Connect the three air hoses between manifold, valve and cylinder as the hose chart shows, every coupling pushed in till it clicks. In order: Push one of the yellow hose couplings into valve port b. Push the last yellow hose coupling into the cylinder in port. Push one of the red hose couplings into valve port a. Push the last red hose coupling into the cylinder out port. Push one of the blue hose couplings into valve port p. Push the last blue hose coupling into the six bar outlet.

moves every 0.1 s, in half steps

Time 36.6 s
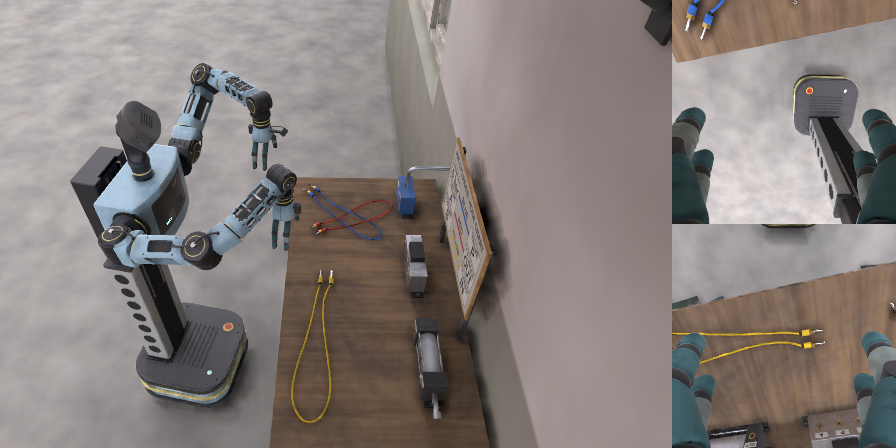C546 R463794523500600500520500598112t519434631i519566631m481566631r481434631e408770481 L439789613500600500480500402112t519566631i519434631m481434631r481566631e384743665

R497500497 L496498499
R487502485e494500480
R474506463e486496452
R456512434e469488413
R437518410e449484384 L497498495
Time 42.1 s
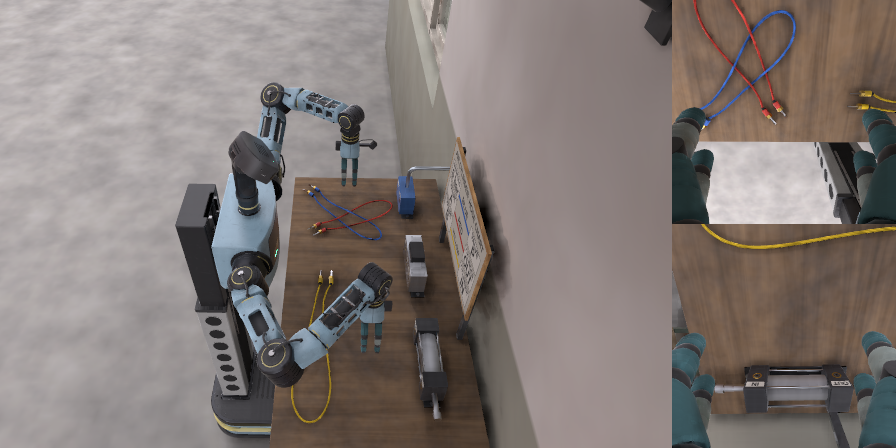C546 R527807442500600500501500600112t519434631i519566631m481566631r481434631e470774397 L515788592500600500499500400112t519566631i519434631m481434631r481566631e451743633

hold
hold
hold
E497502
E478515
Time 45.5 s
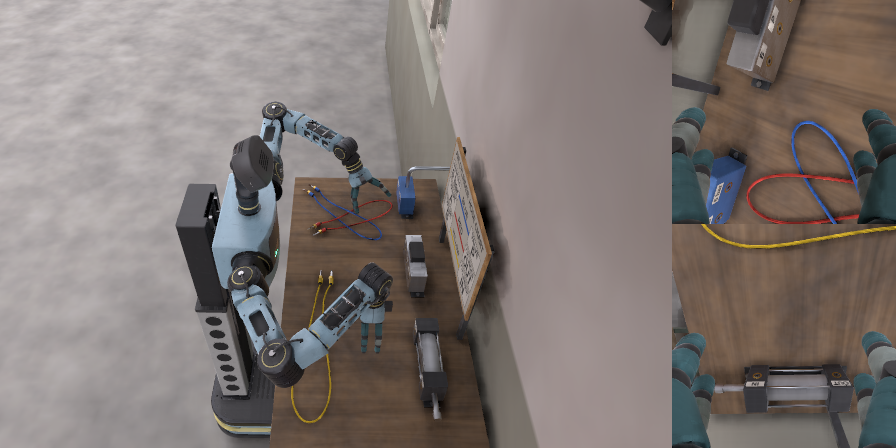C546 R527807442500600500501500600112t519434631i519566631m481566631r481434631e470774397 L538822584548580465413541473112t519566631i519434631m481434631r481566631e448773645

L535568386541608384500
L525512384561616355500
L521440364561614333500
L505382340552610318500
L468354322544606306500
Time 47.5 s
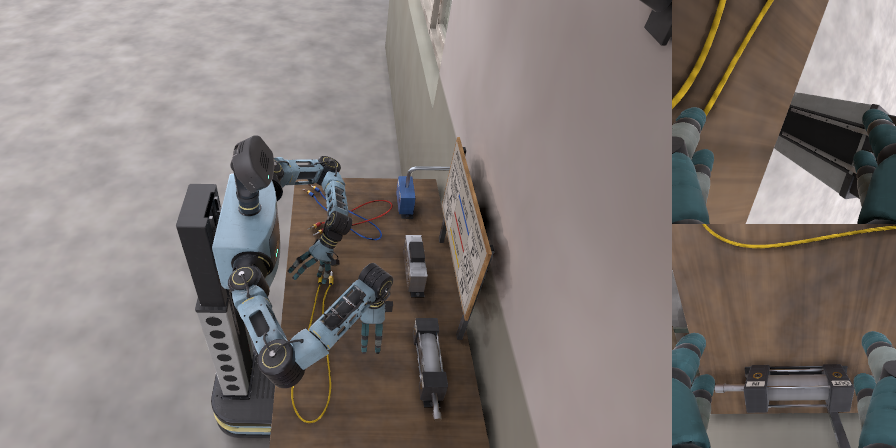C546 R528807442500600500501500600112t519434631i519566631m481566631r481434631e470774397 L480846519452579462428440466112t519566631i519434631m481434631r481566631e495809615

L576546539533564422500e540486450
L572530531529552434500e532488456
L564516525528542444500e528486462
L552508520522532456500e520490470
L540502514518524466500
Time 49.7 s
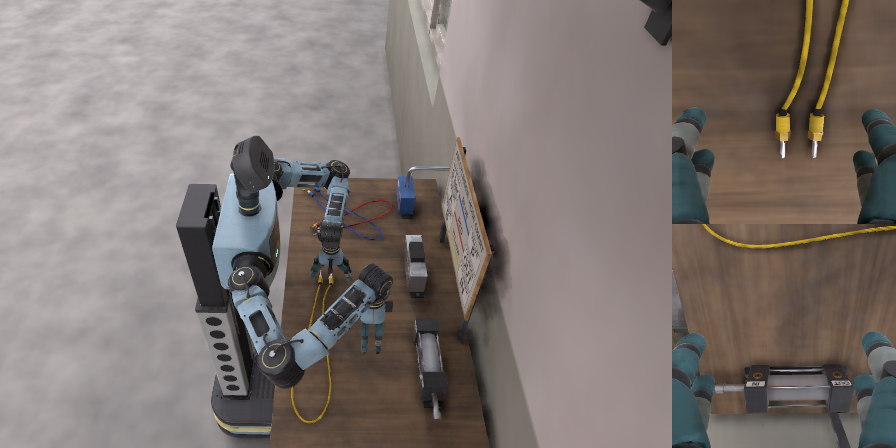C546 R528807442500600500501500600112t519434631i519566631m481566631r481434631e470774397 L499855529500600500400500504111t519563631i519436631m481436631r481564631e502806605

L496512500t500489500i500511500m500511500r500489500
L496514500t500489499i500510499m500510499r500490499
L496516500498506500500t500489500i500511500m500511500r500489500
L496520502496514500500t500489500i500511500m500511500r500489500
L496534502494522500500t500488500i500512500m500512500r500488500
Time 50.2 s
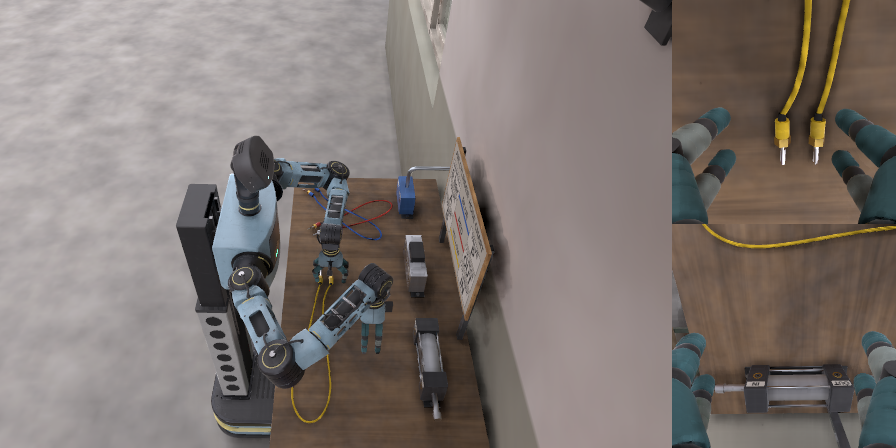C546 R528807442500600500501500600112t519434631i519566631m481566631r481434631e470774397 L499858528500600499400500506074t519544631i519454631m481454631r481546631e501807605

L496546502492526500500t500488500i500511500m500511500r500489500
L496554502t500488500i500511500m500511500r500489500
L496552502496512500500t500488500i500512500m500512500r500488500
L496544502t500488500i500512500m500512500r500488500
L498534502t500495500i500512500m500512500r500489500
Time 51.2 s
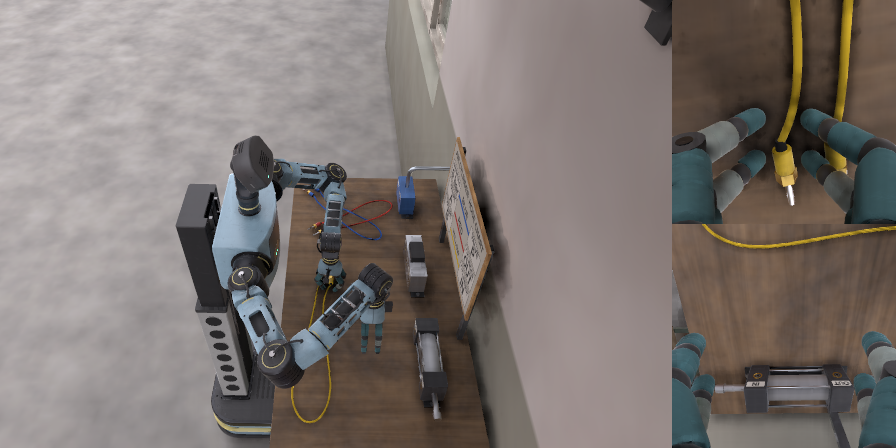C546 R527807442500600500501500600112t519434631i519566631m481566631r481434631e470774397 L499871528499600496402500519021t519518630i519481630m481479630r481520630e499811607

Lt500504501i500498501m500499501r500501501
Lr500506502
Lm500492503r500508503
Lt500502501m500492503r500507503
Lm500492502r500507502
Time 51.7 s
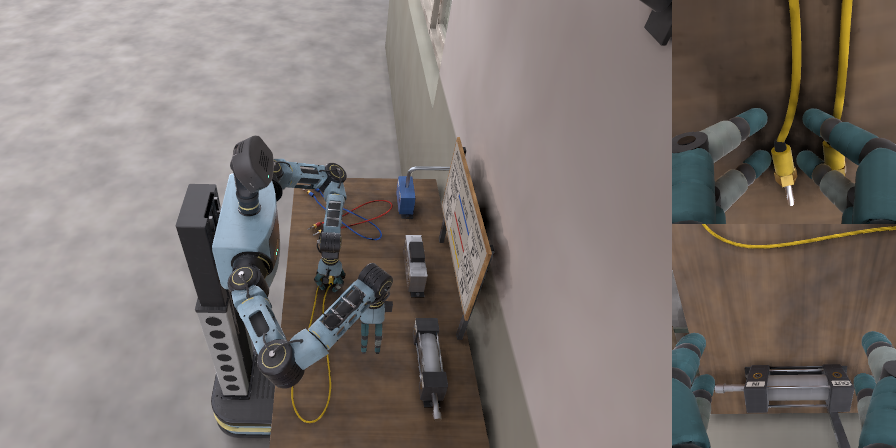C546 R527807442500600500501500600112t519434631i519566631m481566631r481434631e470774397 L499870528499600496402500519026t519522631i519479631m481481630r481519630e499811607

Lm500493502r500507502
Lm500493502
Lr500507502
Lt500495500i500505500m500503501r500497501
Lm500505500r500495500
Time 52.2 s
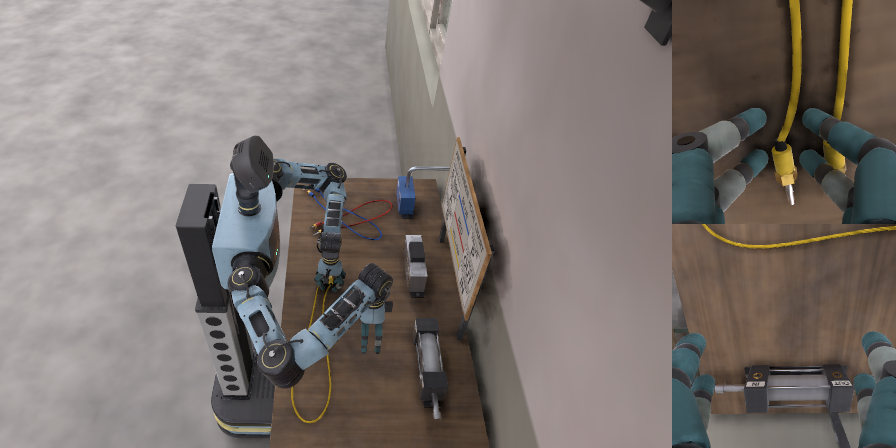C546 R527807442500600500501500600112t519434631i519566631m481566631r481434631e470774397 L499870528499600496402500519026t519521631i519479631m481479631r481521631e499811607

Lt500494500i500505500
Lt500494500i500505500m500507499r500493499
Lt500494500i500505500m500506500
Lt500494500i500505500m500506500r500494500
Lt500494500i500505500m500505500r500495500
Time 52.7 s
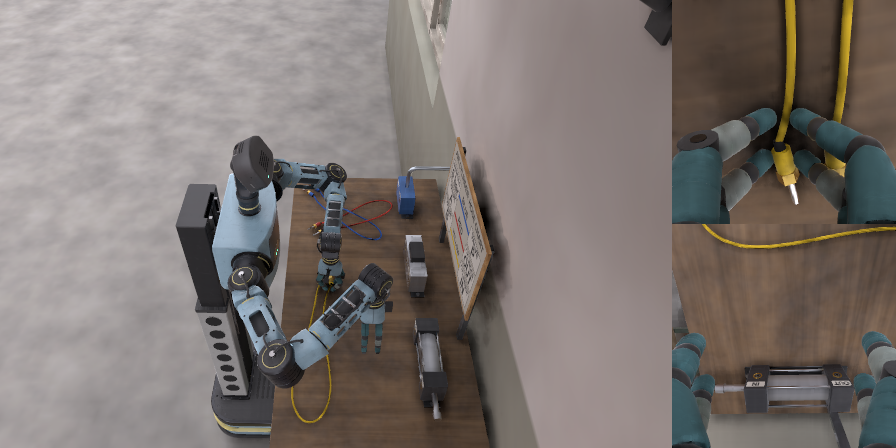C546 R528807442500600500501500600112t519434631i519566631m481566631r481434631e470774397 L499870528500600496402500519008t519511631i519487631m481484631r481515631e499811607

Lt500494500i500505500m500501500r500500499
Lt500494500i500505500r500500499
Lt500493499i500506499m500500499
Lt500497499i500507499
Lt500492496i500509496m500508497r500494498
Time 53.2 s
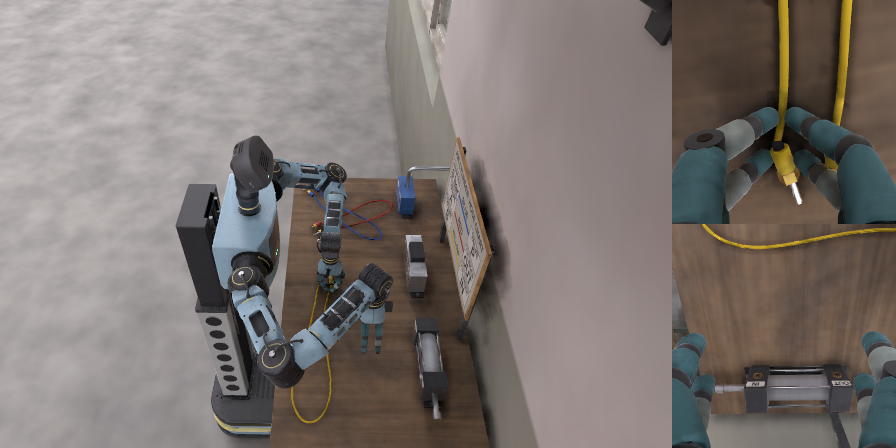C546 R527807442500600500501500600112t519434631i519566631m481566631r481434631e470774397 L499870528499600496402500519003t519508633i519488633m481484631r481516631e499811607

Lt500486493i500519491m500518493r500484494
Lt500480489i500527485m500526488r500476489
Lt500479489i500529484m500526487r500475488
hold
Li500528484
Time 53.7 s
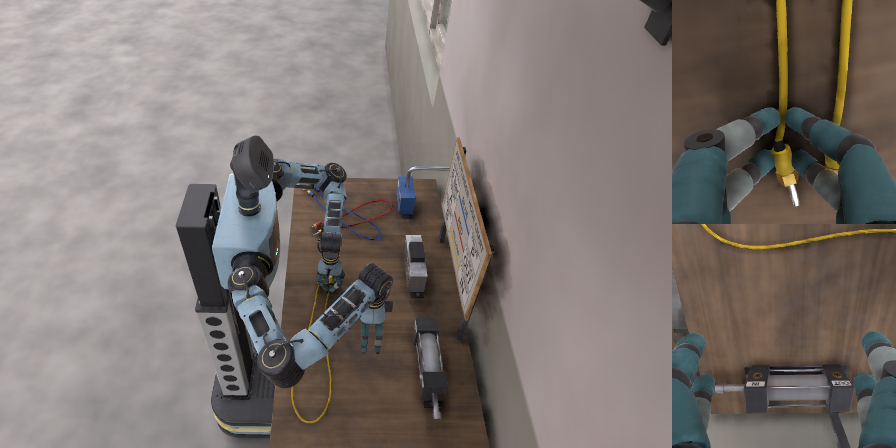C546 R527807442500600500501500600112t519434631i519566631m481566631r481434631e470774397 L499870528499600496402500519003t519508632i519489632m481486631r481513630e499811607

L498490500
L498466500
L498436500500492498500
L498414502500480498500
L500412504500462500500
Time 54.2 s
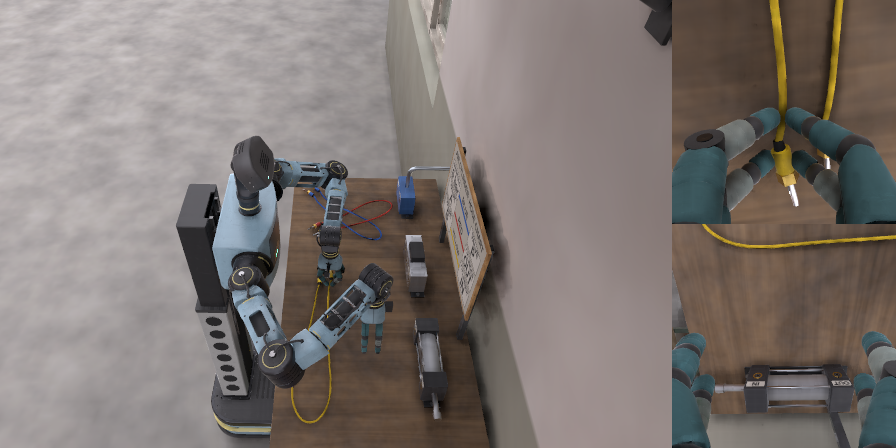C546 R528807442500600500501500600112t519434631i519566631m481566631r481434631e470774397 L499863528500600496401501515003t519508632i519489632m481486631r481513630e500808607

L506422508502438500500
L512438514502420500500
L518452518502410500500
L524466524502408500500
L528478526500406500500
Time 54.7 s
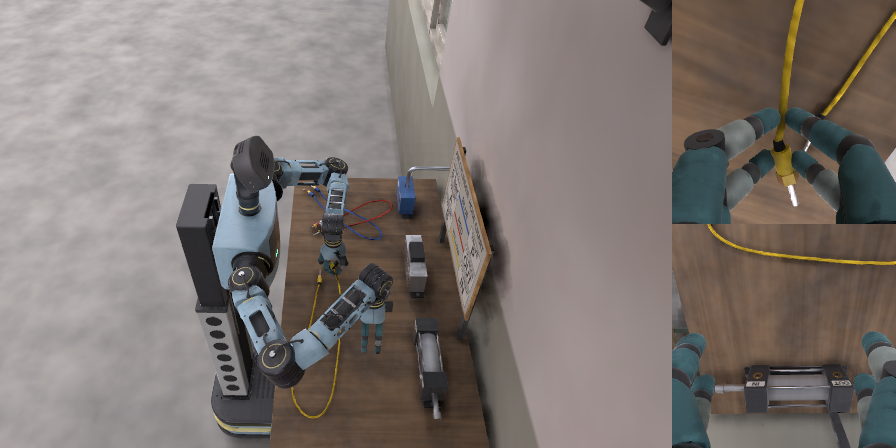C546 R528807442500600500501500600112t519434631i519566631m481566631r481434631e470774397 L502850531502600497409500458003t519508632i519489632m481486631r481513630e501805608

L530486530500406500500
L530492530500406500500
L528496528502406500500
L528498528502404500500
L528500526502404500500
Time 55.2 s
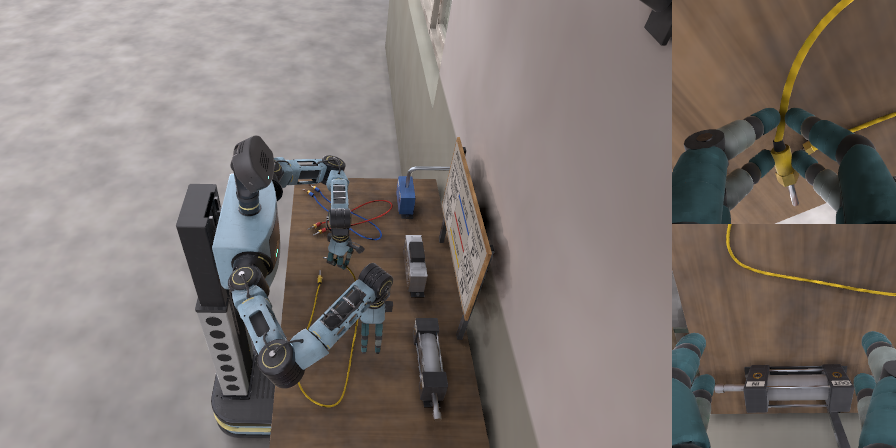C546 R528807442500600500501500600112t519434631i519566631m481566631r481434631e470774397 L508848536503600499448500415003t519508632i519489632m481486631r481513630e498806612

L528500526500404500500
L528500526500406498500e492496514
L526500526500406498500e494490514
L526500526500406498500
L526500526500406500500
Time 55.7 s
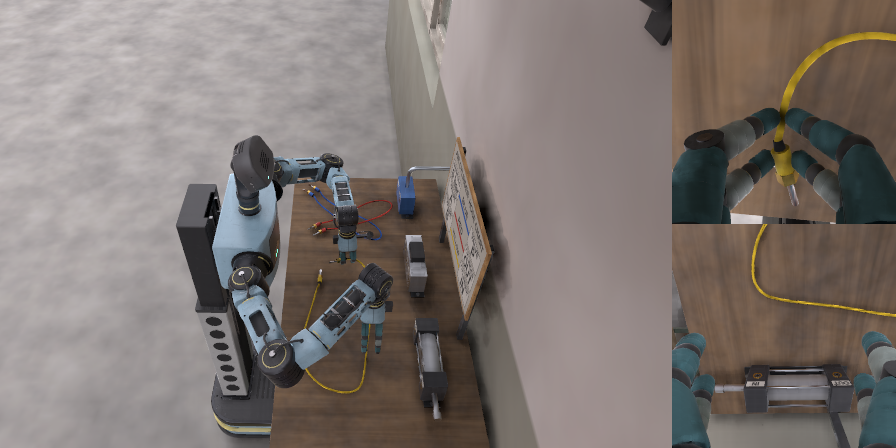C546 R528807442500600500501500600112t519434631i519566631m481566631r481434631e470774397 L515849541503600501518500402003t518508632i519489632m481486631r481513630e497805615

L526500526500406500500
L526500526500406500500
L526500524500406500500
L526500524500404500500
L526500524500404500500
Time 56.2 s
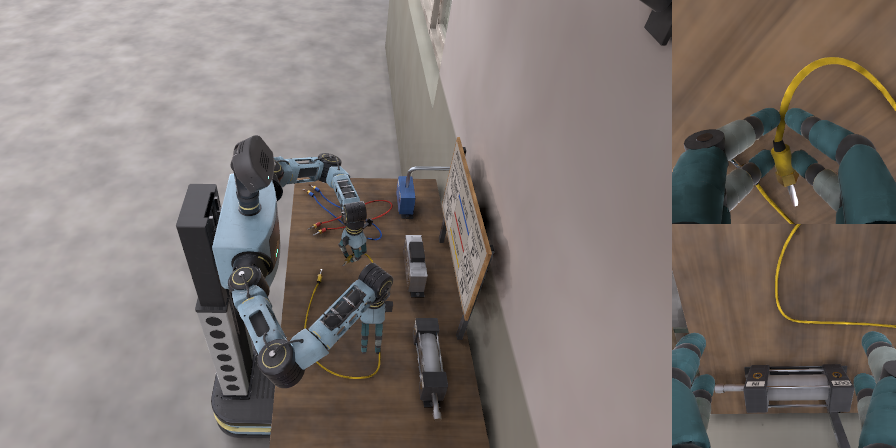C546 R528807442500600500501500600112t519434631i519566631m481566631r481434631e470774397 L520849546501600502574500433003t518508632i519489632m481486631r481513630e495806616

L526500526500404498500
L526500526500406498500
L526500526500406498500
L526500526500406500500
L526500526500406500500
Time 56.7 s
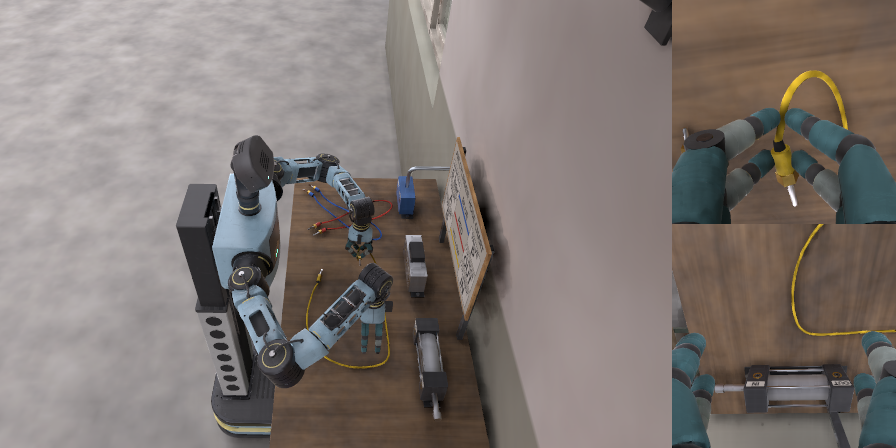C546 R528807442500600500501500600112t519434631i519566631m481566631r481434631e470774397 L526849551500600502600500492003t518508632i519489632m481486631r481513630e493807618

L526500526500406500500
L528500526500406498500
L528500528500404498500
L528500528498404498500
L530502528498404498500
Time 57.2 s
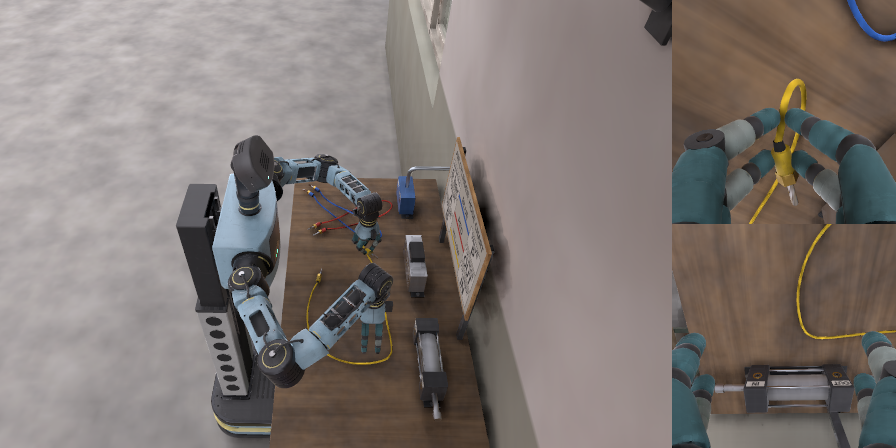C546 R528807442500600500501500600112t519434631i519566631m481566631r481434631e470774397 L532849556500600501583500555002t518508632i519489632m481486631r481513630e492809619

L532502528500406498500
L534506528500406498500
L536510528500406498500
L536518524500406498500
L538526522500406498500
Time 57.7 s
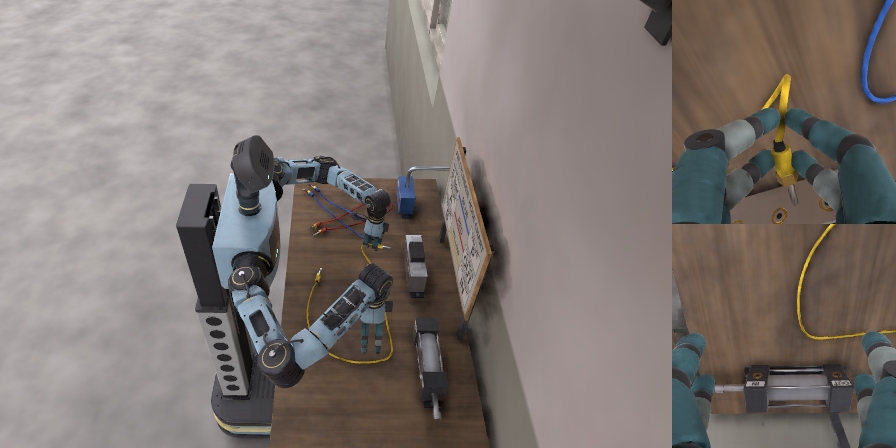C546 R528807442500600500501500600112t519434631i519566631m481566631r481434631e470774397 L540851561500600501532500595002t518508632i519489632m481486631r481513630e491810618

L540536518500418498500
L538548512500444498500
L532544508500468498500
L520530504
L508514502
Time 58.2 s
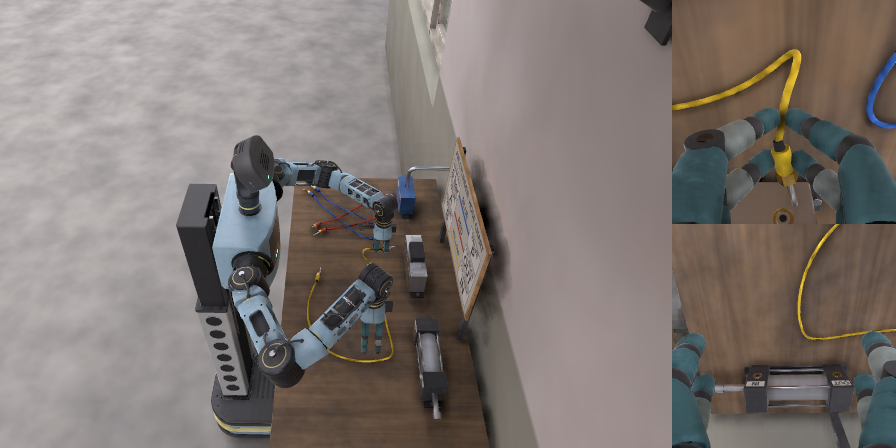C546 R528807442500600500501500600112t519434631i519566631m481566631r481434631e470774397 L546859563500600500501500600002t518508632i519489632m481486631r481513630e491813616

hold
hold
hold
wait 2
L504498502500508504500
L508498504498518508500
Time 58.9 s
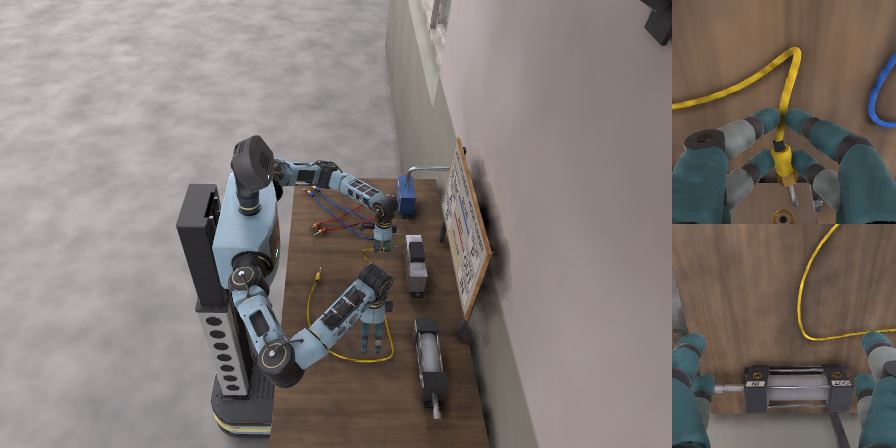C546 R527807442500600500501500600112t519434631i519566631m481566631r481434631e470774397 L547859563499600500503500600002t518508632i519489632m481486631r481513630e492813615

L512496504498524512500
L514496504500528512500
L514496504500528512500
L514496504500528512500
L518496504
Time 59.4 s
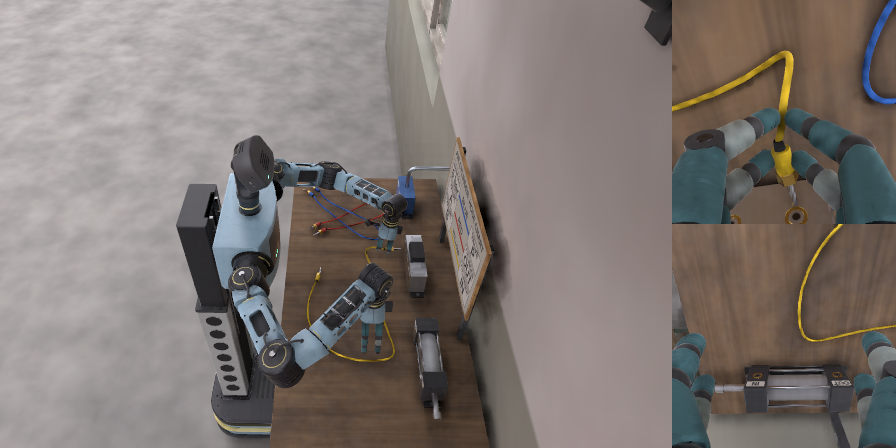C546 R528807442500600500501500600112t519434631i519566631m481566631r481434631e470774397 L549859564491600501520501598002t518508632i519489632m481486631r481513630e495811612

L520498502
L522498502
L522500502502502500500
L524498502
L526498502500498498500
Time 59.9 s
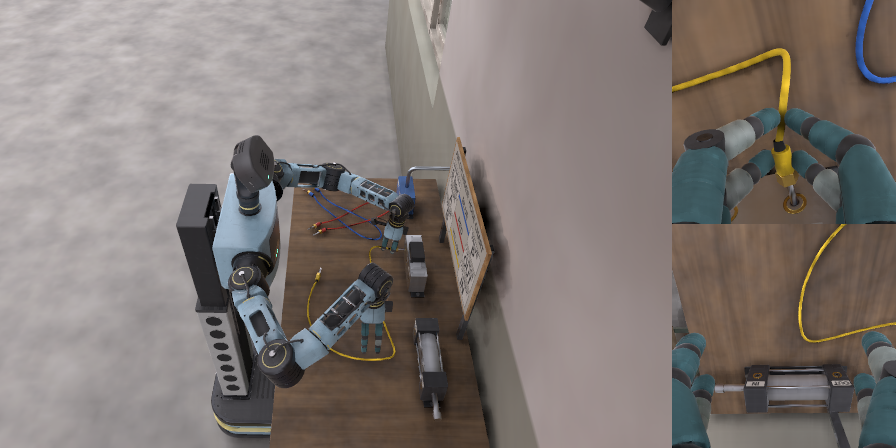C546 R528807442500600500501500600112t519434631i519566631m481566631r481434631e470774397 L555858564489599502524501597002t518508632i519489632m481486631r481513630e498810608

L526500498500490494500
L526500498500480490500
L526500498500478488500
L528500498500480490500
L526500498498486492500
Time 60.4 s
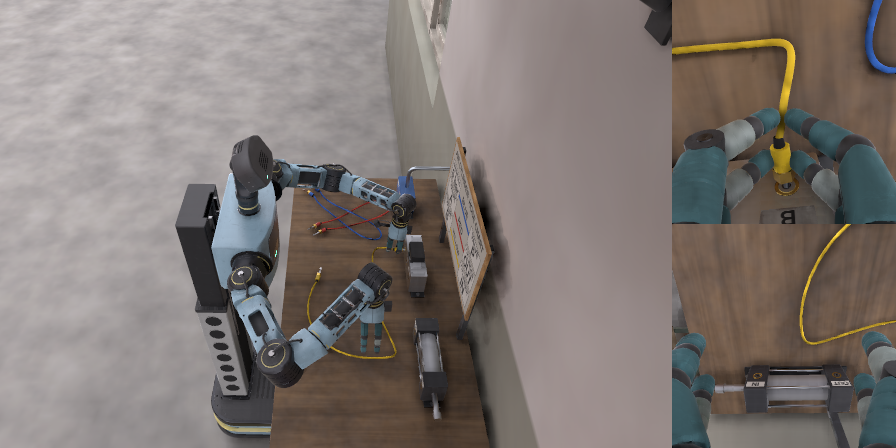C546 R527807442500600500501500600112t519434631i519566631m481566631r481434631e470774397 L559859564493600501513500599002t518508632i519489632m481486631r481511630e500810606

L526498498
hold
hold
hold
L508500500
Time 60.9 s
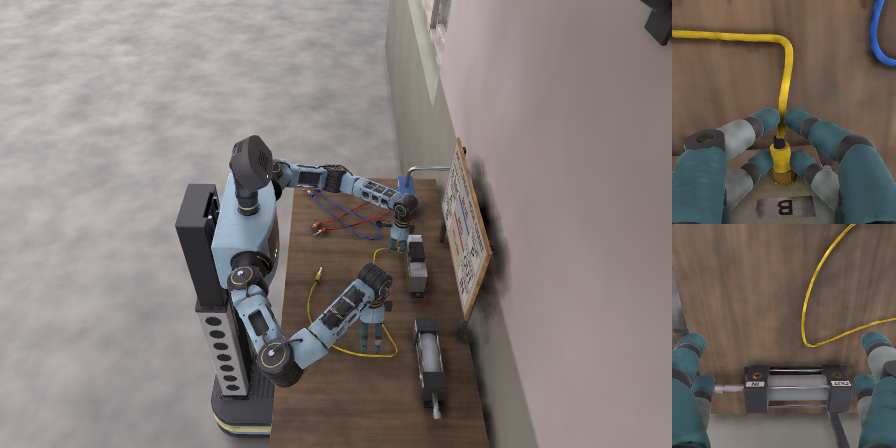C546 R527807442500600500501500600112t519434631i519566631m481566631r481434631e470774397 L561859564494600500511500599002t518508632i519489632m481485631r481511630e500809605

hold
hold
hold
L500498498
L494498498
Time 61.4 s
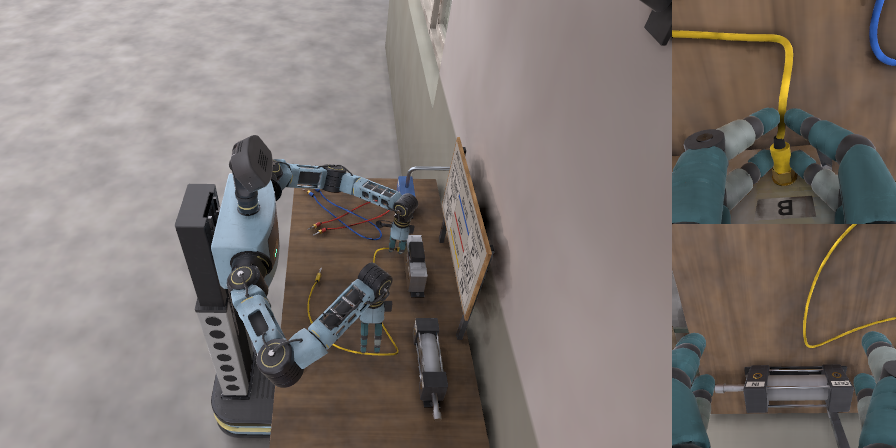C546 R527807442500600500501500600112t519434631i519566631m481566631r481434631e470774397 L561859564495600500511500599002t518508632i519489632m481485631r481511630e500809605

L492498500
hold
hold
hold
hold
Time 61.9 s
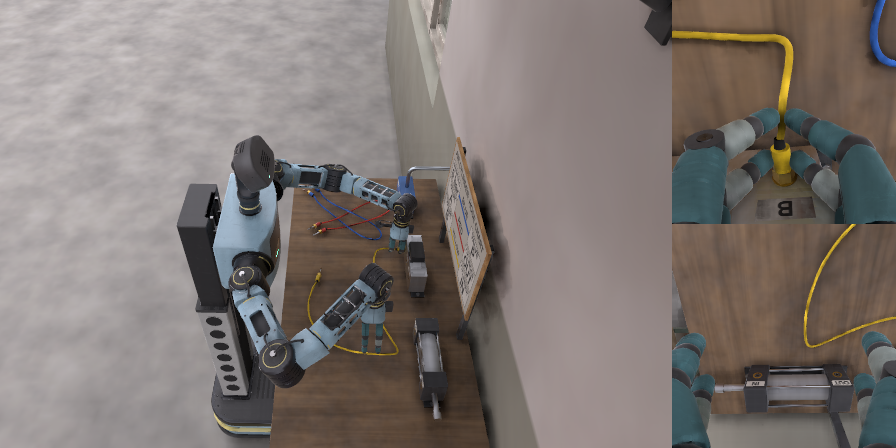C546 R528807442500600500501500600112t519434631i519566631m481566631r481434631e470774397 L561859564495600500511500599002t518508632i519489632m481485631r481511630e500810606

L496500498
hold
hold
hold
R486508524500494500500t500506500i500494500m500494500r500506500 Lt500480489r500479488
R474520550500486500500t500512500i500488500m500488500r500512500 L498498500t500489493i500519490m500518492r500486493
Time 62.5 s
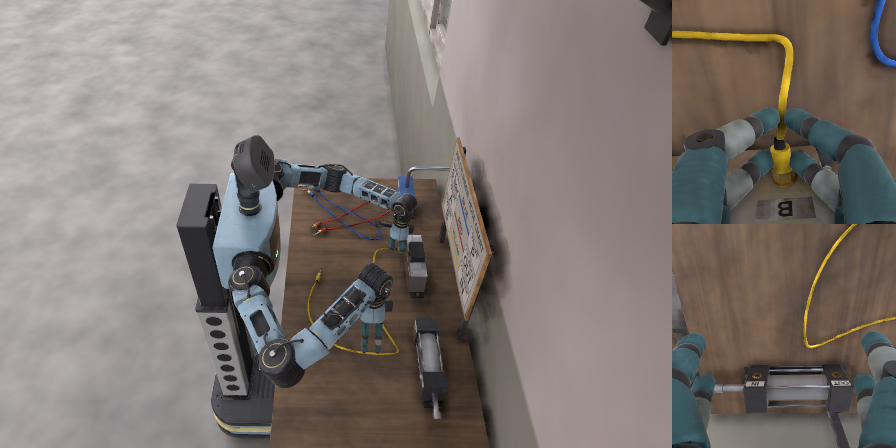C546 R528807442500600500501500600112t519434631i519566631m481566631r481434631e470774397 L561859564495600500511500599002t518508632i519489632m481485631r481511630e500810606

R461532580500476500500t500512500 L498496500t500505498i500500497m500502498r500502499
R451540602500468500500t500511500i500489500m500489500r500511500 L496492500t500517499i500487499m500490500r500513501
R441546623500458500500t500511500i500489500m500489500r500511500 L490474500t500518500i500483500m500488500r500515501
R437552635502450500500t500511500i500489500m500489500r500511500 L480450504t500515500m500488500r500514501
R433554641502444502500t500511500i500489500m500489500r500511500e574500547 L464428514t500506500i500492500m500494500r500506500e492472536
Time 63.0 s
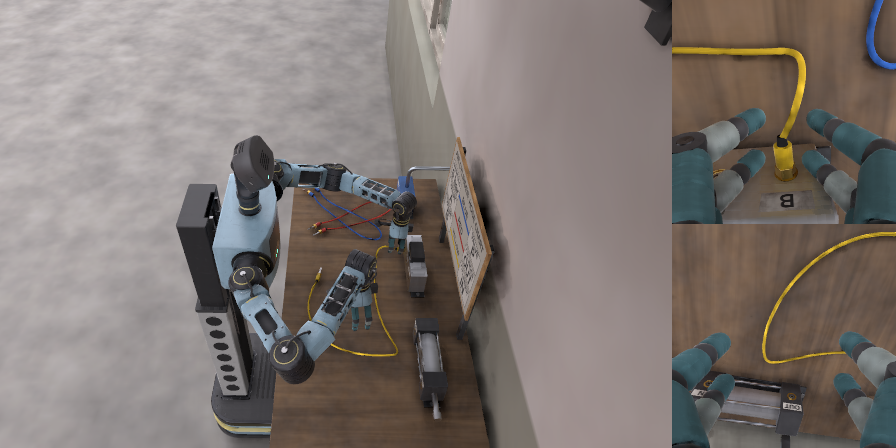C546 R518816463500600499478501598076t519455631i519547632m481547632r481453632e477775400 L560855563495600500511500599033t518526631i519477631m481475631r481525631e499809607

R431556643502440502500t500511500i500489500m500490500r500511500e585498561 L446414530t501500500m500499500e485452560
R429556645502436502500t500511500i500489500m500489500r500511500 L428410553t500498500e469440582
R429556645502434500500t500512500i500489500m500489500r500511500 L415414573e451432596
R429556645502432500500t500505500i500489500m500489500r500511500 L407422589e433440599
R429556645502432500500t500506499i500495499m500495499r500505499 L405430595e421448593
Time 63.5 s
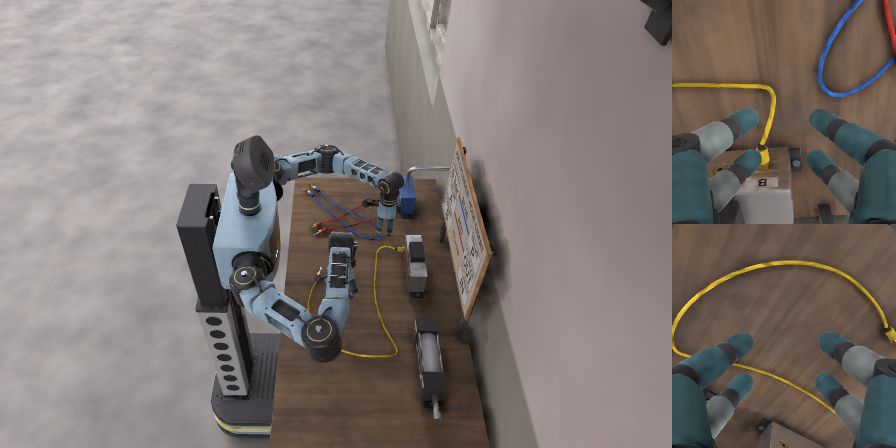C546 R506827491500600498439501579045t519471632i519532632m481532632r481468632e496775416 L547839574497600500511500599037t518526631i519473631m481474631r481526631e492798623

R429556645504434500500i500494499m500494499r500506499 L409438593500500504500
R429556645504436502500t500504499i500495499m500495499r500505499 L419446585
R431560641504438500500t500508498i500488497m500488497r500512497 L431456571
R433564635502442500500t500502500i500497500m500497500r500503500 L444464554
R443576617504448500500t500498501i500501501m500501501r500499501 L462476534
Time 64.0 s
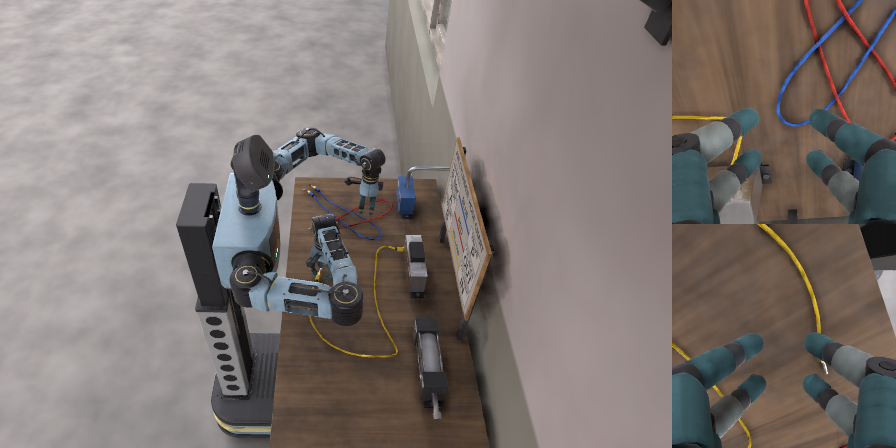C546 R494837517500600499413501549029t519477630i519523630m481523630r481477630e510780446 L533829589496600500511500599037t518526631i519473631m481474631r481526631e476791637

R453584594504456500500
R469586560504466500500
R482578532504476498500
R492554512
R496530502502492498500
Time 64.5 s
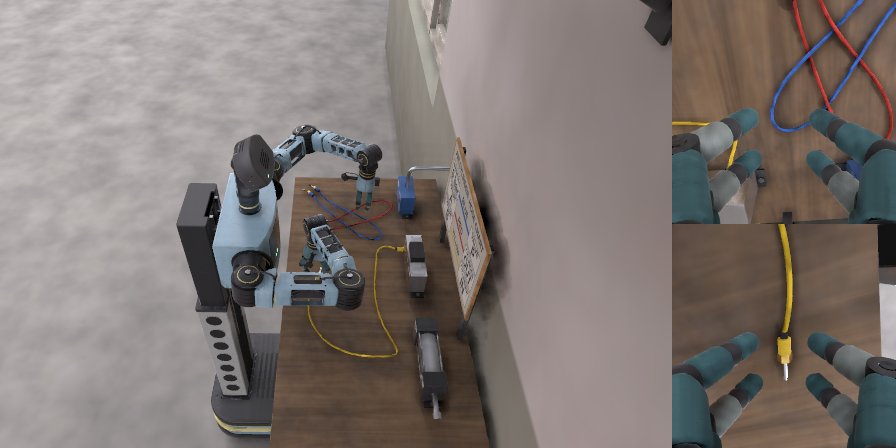C546 R486854532500600499403500525035t519474631i519525631m481526631r481475631e511788461 L529827592495600500511500599037t518526631i519473631m481474631r481526631e474790638

hold
hold
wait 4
L498498496
hold
R500498496 L498498496
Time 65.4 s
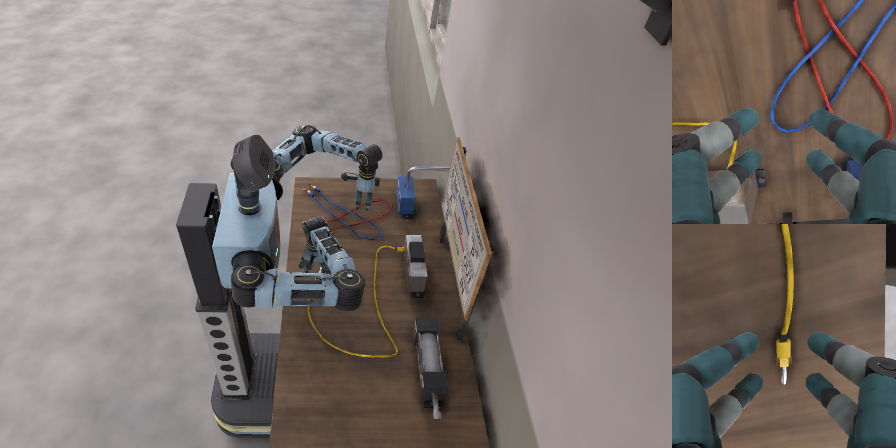C546 R486856532500600500403500523035t519474631i519525631m481526631r481475631e511789461 L529827592495600500511500599037t518526631i519473631m481474631r481526631e474790638

L498498496
hold
R498500498
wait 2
R498514500498500502500t500503499i500496499m500496499r500504499
R498532500t500510497i500484495m500484495r500516495e498508512
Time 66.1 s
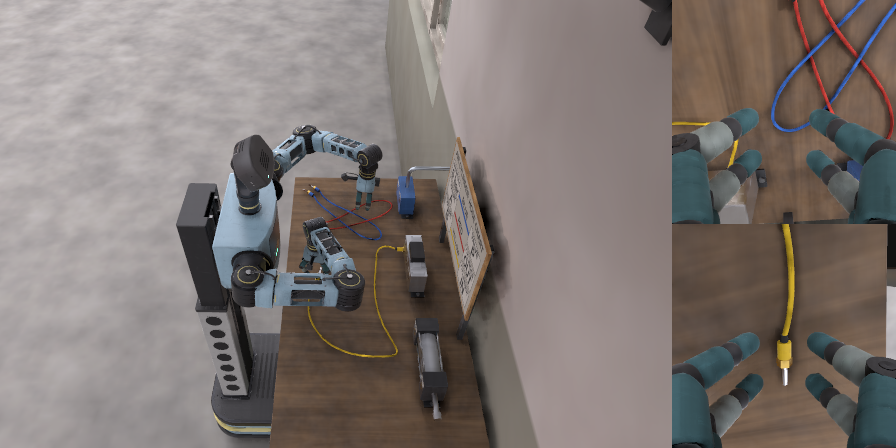C546 R486857532500600499403500523032t519475631i519524631m481524631r481476631e511789461 L529827592495600500511500599037t518526631i519473631m481474631r481526631e474790638

R496548502496500502500t500503500i500494499m500494499r500506499
R496556502494500502500t500510497i500484495m500484495r500516495
R496556500t500500501i500500501m500500501r500500501
R498552498t500498501i500506502m500506502r500494502
R498544498
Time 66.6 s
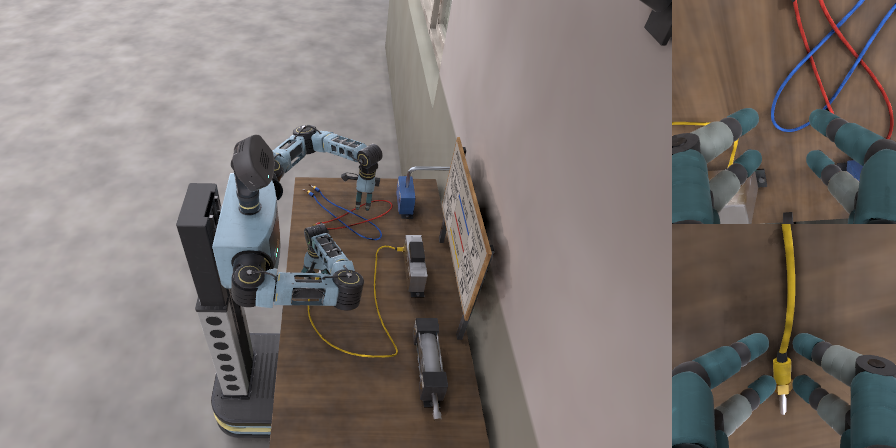C546 R486868533498600496403499523020t519480630i519516630m481517630r481484630e510793464 L529827592495600500511500599037t518526631i519473631m481474631r481526631e474790638

R498534498t500497501i500507502
R498522498
hold
hold
Rr500498501
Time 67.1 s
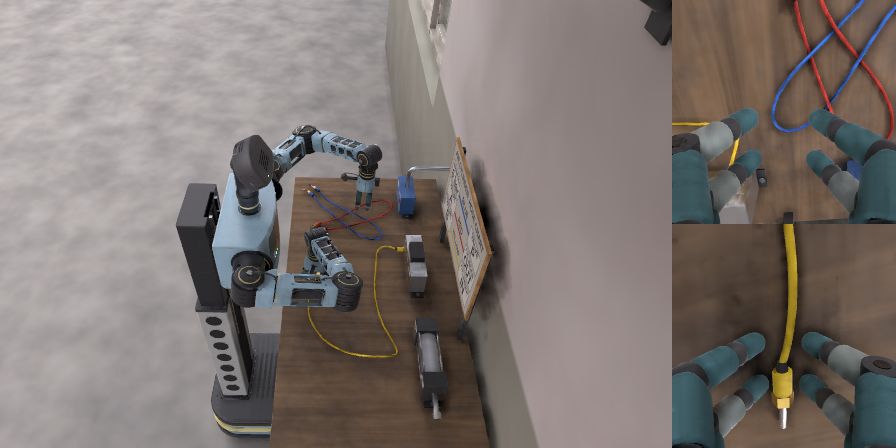C546 R486871533499600497403500523026t519479631i519521631m481520630r481480630e510795465 L529827592495600500511500599037t518526631i519473631m481474631r481526631e474790638

Rm500502501
hold
Rt500504500i500495500m500497501r500503501
R498504498
Rt500504500i500495500
Rt500504500i500495500m500495500r500504500
Rt500504500i500495500r500505500
